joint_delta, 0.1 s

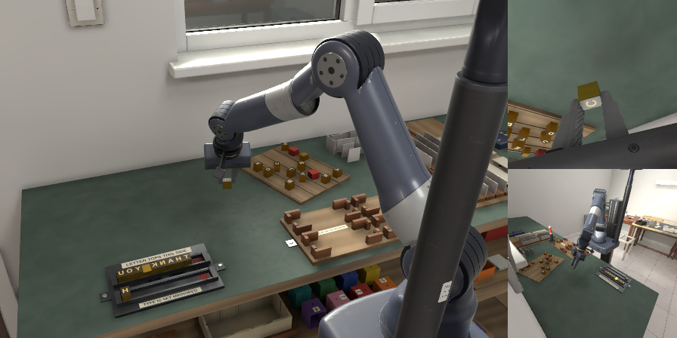R joints -27 43 76 -23 45 56, 599 210 100, 40 -10 -91, 25 97 0, 23. Torso joints 410. Base. Camera -387 526 728, 80 -32 -50, -36 -93 1

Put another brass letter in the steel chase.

R412514474459603752477 B500500500
